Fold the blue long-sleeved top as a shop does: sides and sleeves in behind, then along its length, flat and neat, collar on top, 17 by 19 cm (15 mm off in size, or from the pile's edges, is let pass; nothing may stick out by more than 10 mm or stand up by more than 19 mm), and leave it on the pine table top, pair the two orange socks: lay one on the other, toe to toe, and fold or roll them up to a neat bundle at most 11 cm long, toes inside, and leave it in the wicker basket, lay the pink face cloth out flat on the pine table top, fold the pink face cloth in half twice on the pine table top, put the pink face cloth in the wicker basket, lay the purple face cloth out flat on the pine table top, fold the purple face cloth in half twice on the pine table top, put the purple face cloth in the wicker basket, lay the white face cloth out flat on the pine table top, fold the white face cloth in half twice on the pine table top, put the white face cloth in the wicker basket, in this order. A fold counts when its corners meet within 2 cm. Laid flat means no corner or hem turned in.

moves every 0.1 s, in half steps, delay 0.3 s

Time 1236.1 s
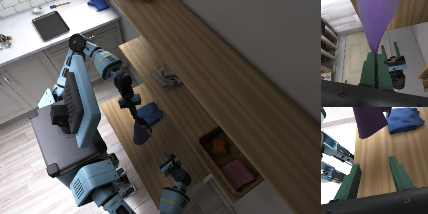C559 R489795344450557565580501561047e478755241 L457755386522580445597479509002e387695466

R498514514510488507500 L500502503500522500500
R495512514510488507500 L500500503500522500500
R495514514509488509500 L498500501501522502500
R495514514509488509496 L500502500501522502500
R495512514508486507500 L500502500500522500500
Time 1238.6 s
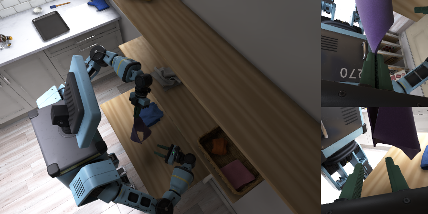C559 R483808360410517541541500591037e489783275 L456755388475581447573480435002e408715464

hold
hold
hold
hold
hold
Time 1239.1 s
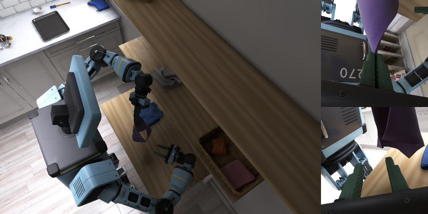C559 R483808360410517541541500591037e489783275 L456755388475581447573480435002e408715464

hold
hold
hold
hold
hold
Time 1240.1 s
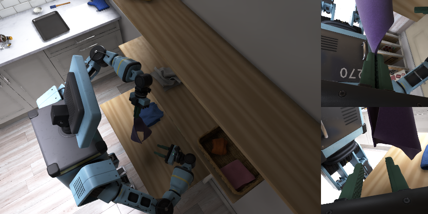C559 R483808360410517541541500591037e489783275 L456755388475581447573480435002e408715464

hold
hold
hold
hold
hold
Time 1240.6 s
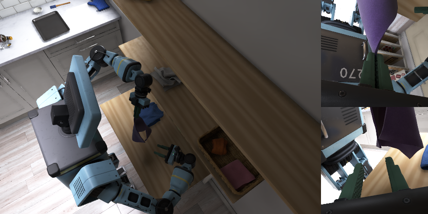C559 R483808360410517541541500591037e489783275 L456755388475581447573480435002e408715464

hold
hold
hold
hold
hold
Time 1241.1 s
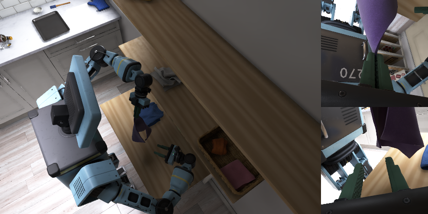C559 R483808360410517541541500591037e489783275 L456755388475581447573480435002e408715464

hold
hold
hold
hold
R481504509500500500497e502498499
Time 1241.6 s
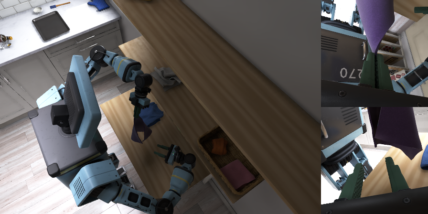C559 R483808360410517541541500591037e489783275 L456755388475581447573480435002e408715464

R463506517
R457506519
R457508519500500500497
R459508518
R459508518
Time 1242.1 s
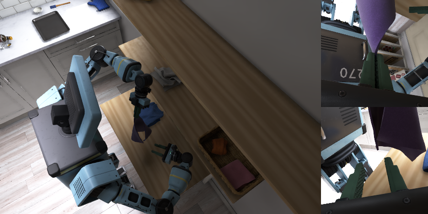C559 R477809362410517541541500591034e489783275 L456755388475581447573480435002e408715464

R459508518
R461506518
R475504510
hold
R500500500
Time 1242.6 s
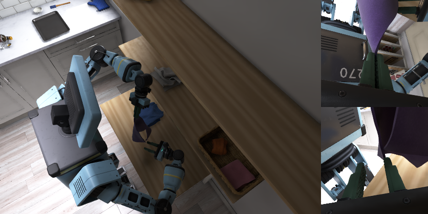C559 R466811367410517540541500591031e487786275 L456755388475581447573480435002e408715464

hold
hold
hold
hold
hold
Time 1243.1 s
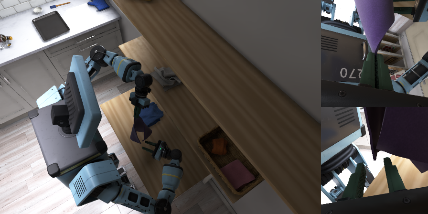C559 R464812368410517541541500591031e487787275 L456755388475581447573480435002e408715464

hold
hold
hold
hold
hold
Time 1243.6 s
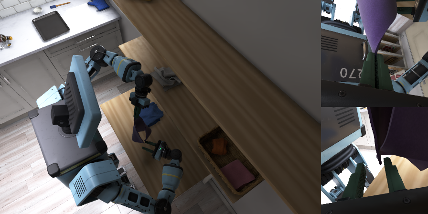C559 R464811368410517541541500591031e487787275 L456755388475581447573480435002e408715464

hold
hold
hold
hold
hold
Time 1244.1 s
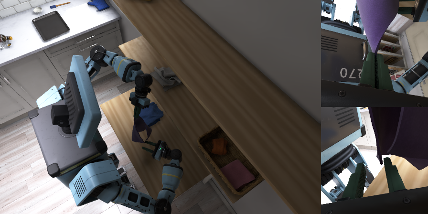C559 R464811368410517541541500591031e487787275 L456755388475581447573480435002e408715464

hold
hold
hold
hold
hold
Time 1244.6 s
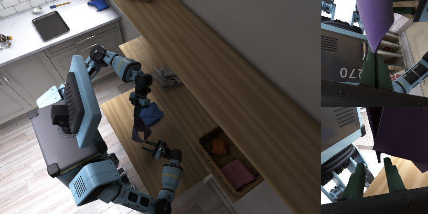C559 R464811368410517541541500591031e487787275 L456755388475581447573480435002e408715464

hold
hold
hold
hold
hold
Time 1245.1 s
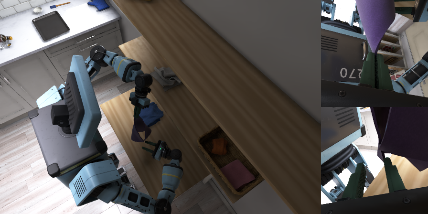C559 R464811368410517541541500591031e487787275 L456755388475581447573480435002e408715464

hold
hold
hold
hold
hold
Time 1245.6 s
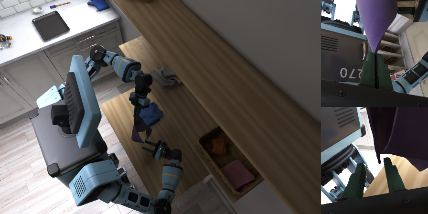C559 R464811368410517541541500591031e487787275 L456755388475581447573480435002e408715464

hold
hold
hold
hold
hold
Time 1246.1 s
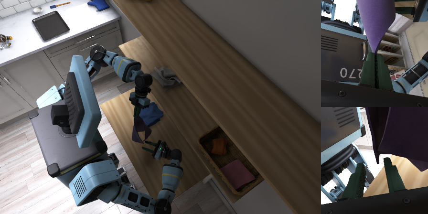C559 R464811368410517541541500591031e487787275 L456755388475581447573480435002e408715464

hold
hold
hold
hold
hold
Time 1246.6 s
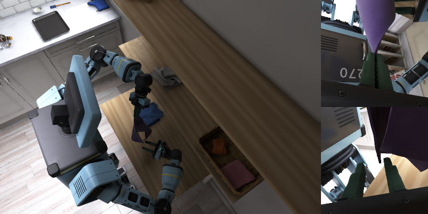C559 R464811368410517541541500591031e487787275 L456755388475581447573480435002e408715464

hold
R502500506
R504500512
R502502513
R498502511500500500497e505496511
R494502509
R491502509500500500496
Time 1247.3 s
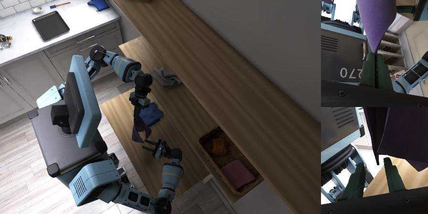C559 R464811370410517540541500591031e487787276 L456755388475581447573480435002e408715464

R487504509
R485502511
R484502509
R483504507
R488502504
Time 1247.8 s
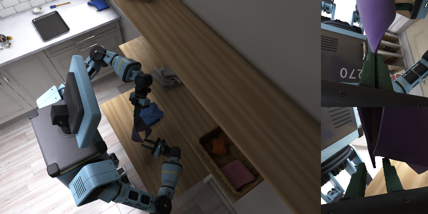C559 R462812372410517540541500591027e487788279 L456755388475581447573480435002e408715464

hold
hold
hold
R500500500500500500490
hold
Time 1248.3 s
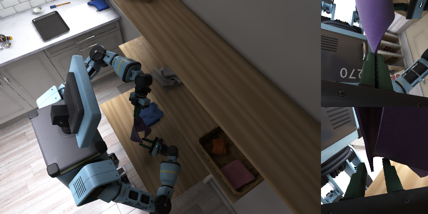C559 R459813374410517540541500591027e487789279 L456755388475581447573480435002e408715464

hold
hold
R500500500500500500492
hold
R500500500500500500495
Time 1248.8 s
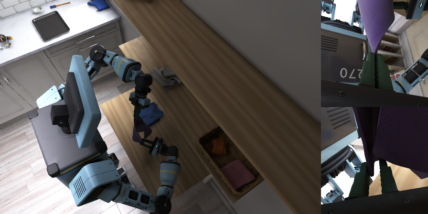C559 R459813374410517540541500591017e487789279 L456755388475581447573480435002e408715464

hold
hold
hold
hold
R500500500500500500490
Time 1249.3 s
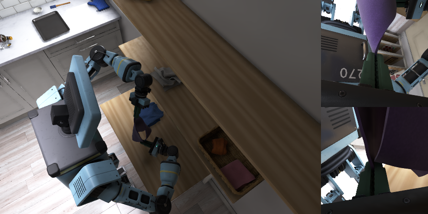C559 R459813374410517540541500591003e487789279 L456755388475581447573480435002e408715464

hold
hold
hold
hold
hold
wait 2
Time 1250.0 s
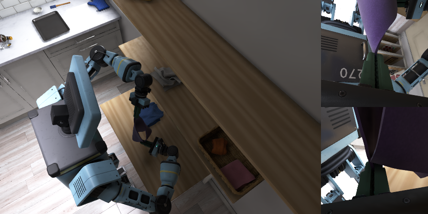C559 R459813374410517540541500591003e487789279 L456755388475581447573480435002e408715464

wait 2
R509488486495504494500 L499502498498490501500
R519474471492510489500 L499504496498480504500
R520468466491510487500 L498506494496478505500e484494512
R518472464490510490500 L497508492496478505500
R521472465492510489500 L498510494498476504500
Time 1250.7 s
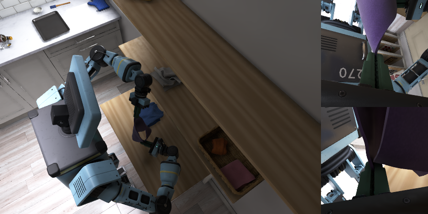C559 R460812373411520541542500591003e487788277 L456756388477581446575480437002e408715465

R520474466492510489500 L498514494499476506500e487510517
R518474464491510487500 L497514492496476505500e490522517
R519474461491510487500 L497516492496474505500e487516517
R519476461491510487500 L496514491498476504500
R518480460489510488500 L497518490496476505500
